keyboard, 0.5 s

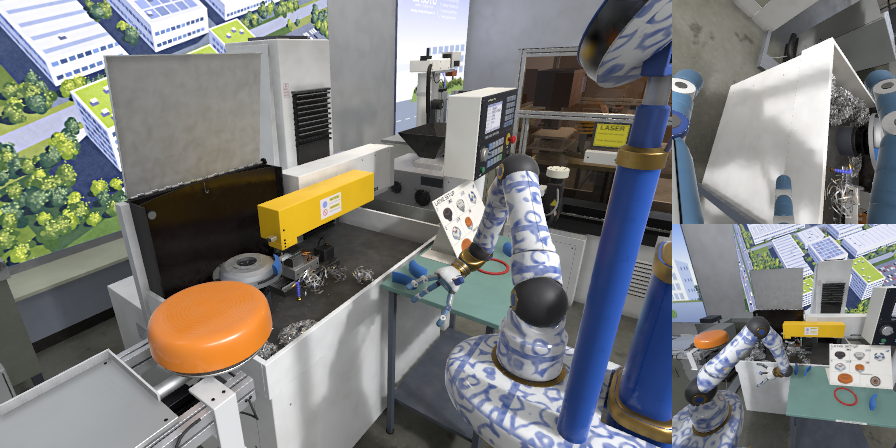R 241 715 1081, -79 53 -31, -57 -42 71, 142, tips 0 -82 147, 70 41 147, -71 41 147. Base. Camera 947, -1 38 93, 100 4 0

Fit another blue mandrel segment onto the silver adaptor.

B -83 -10 0.0
